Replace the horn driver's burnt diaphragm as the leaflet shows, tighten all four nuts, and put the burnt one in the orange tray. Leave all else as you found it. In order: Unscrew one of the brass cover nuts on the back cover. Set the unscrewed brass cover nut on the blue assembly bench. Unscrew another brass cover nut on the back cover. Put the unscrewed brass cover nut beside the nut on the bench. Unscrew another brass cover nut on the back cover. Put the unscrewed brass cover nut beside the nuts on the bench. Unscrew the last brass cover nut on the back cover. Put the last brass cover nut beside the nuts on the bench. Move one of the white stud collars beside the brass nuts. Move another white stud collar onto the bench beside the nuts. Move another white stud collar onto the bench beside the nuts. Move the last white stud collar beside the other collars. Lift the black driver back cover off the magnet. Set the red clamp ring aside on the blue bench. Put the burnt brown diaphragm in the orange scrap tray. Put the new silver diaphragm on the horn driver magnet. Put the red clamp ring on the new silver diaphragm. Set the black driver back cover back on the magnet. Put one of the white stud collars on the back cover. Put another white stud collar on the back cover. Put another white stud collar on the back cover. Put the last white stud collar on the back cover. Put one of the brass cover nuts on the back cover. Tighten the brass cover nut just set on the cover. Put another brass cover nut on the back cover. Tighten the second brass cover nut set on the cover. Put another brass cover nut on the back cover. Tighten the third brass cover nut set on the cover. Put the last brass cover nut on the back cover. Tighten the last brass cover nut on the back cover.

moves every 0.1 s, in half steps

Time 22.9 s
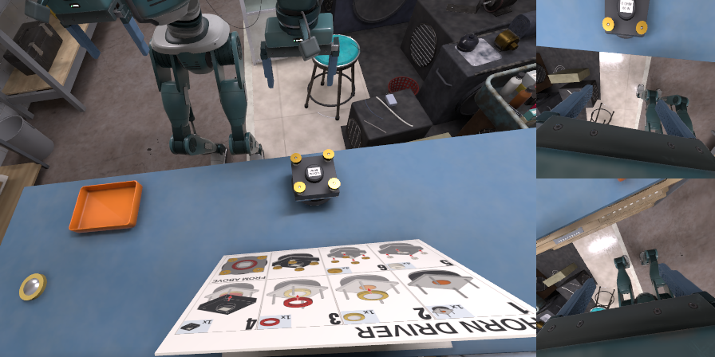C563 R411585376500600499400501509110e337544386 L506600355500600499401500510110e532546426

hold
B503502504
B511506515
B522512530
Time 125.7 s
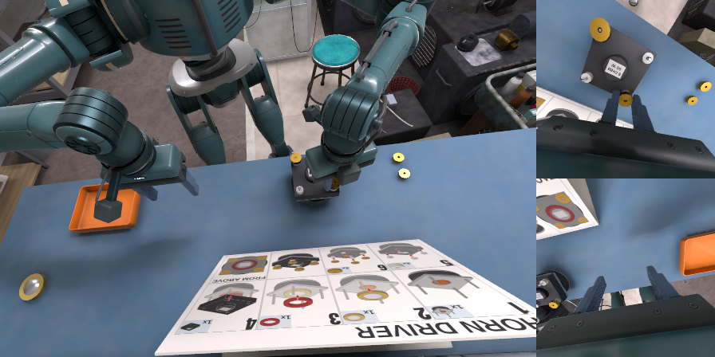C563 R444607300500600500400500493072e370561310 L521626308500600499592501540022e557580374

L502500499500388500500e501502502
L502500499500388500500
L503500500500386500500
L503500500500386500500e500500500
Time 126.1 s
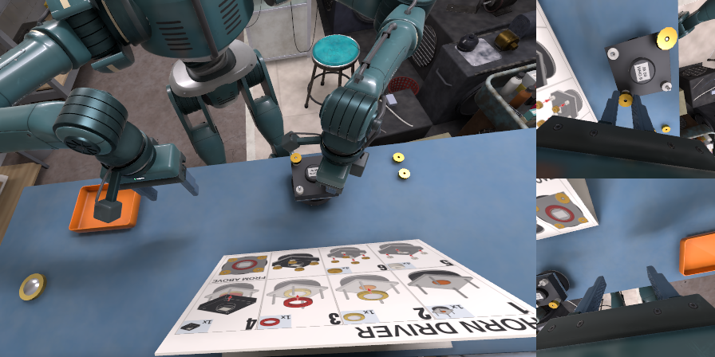C563 R444607299500600500400500493072e370561310 L521626308500600499531501595022e556581374

L503500500498386501500
L503500500498386501500
L503500500500386500500
L501500502500388500500
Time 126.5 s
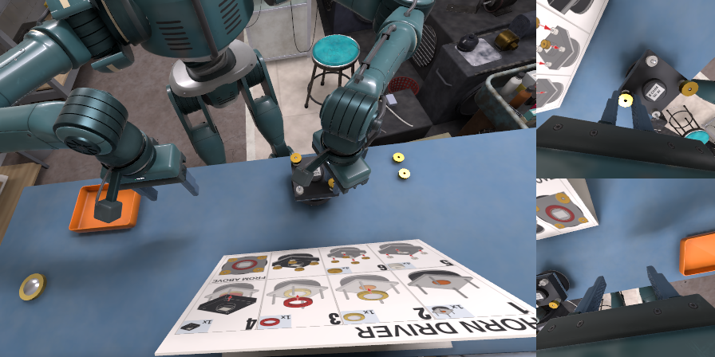C563 R444607299500600500400500493072e370561310 L521626307500600499450501587022e556582373

L501500502500386500500e500500500
L503500503501386502500
L503500503500386503500
L503500503500388500500
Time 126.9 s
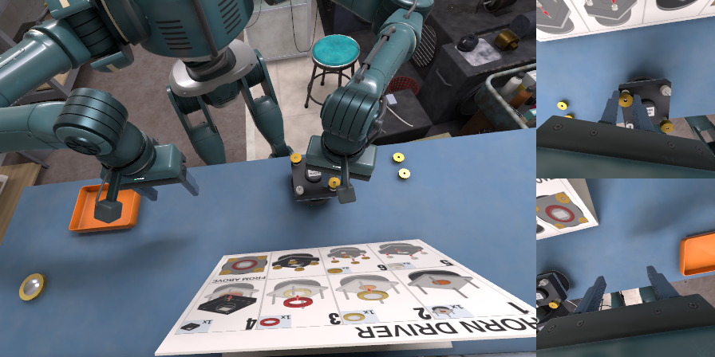C563 R444607299500600500400500493072e370561310 L521626307500600498405500530022e556583374

L500500503501388502500
L500500503501386502500e500502500
L500500503501386502500
L500500503501386502500
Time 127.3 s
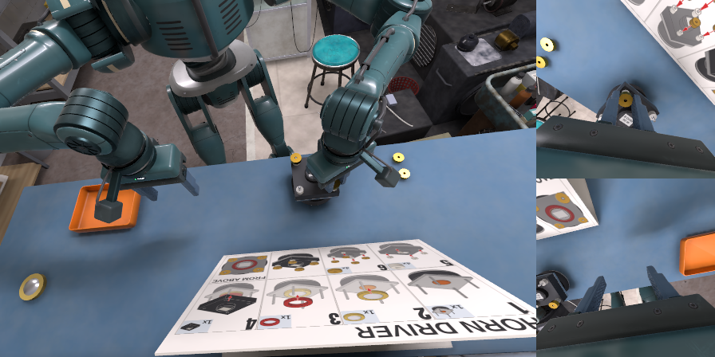C563 R444607299500600500400500493072e370561310 L522626307500600499420499440022e556584373

L500500503500386503500
L500500503500388503500
L498500501498388501500e500504500
L498500501500388500500
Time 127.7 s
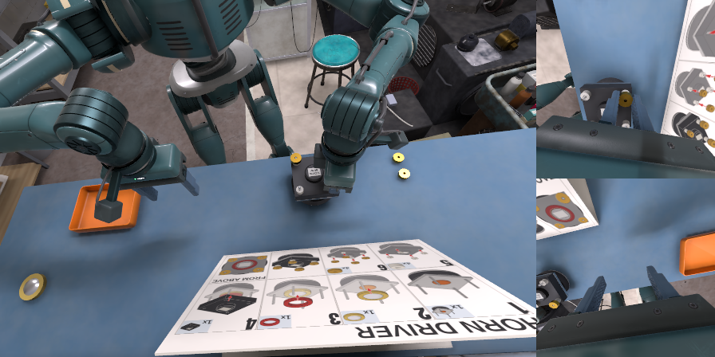C563 R444607300500600500400500493072e370561310 L522626307500600499492499400022e555586373

L498500501498386501500
L498500501498386501500
L498500501501412502500
L498500501500458500500
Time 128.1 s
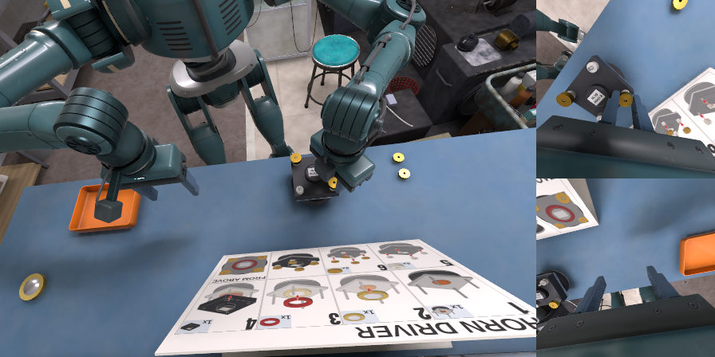C563 R444607299500600500400500493072e370561310 L522626308500600499559499419022e555589373

hold
hold
L498500501500500500510
L498500501500500500509
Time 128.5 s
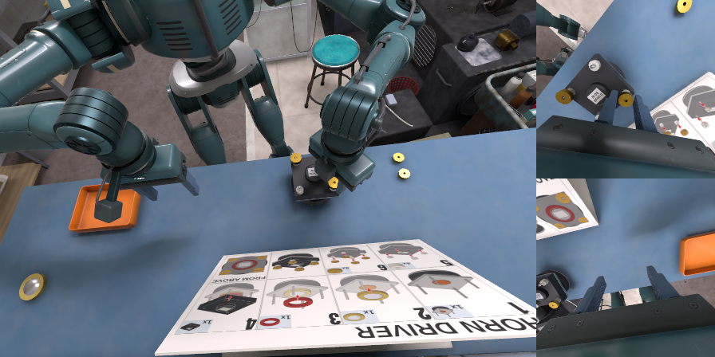C563 R444607300500600500400500493072e370561310 L521626308500600499560499420032e555589373

L500500500
hold
L502500499500508500500
L500500500500546500500
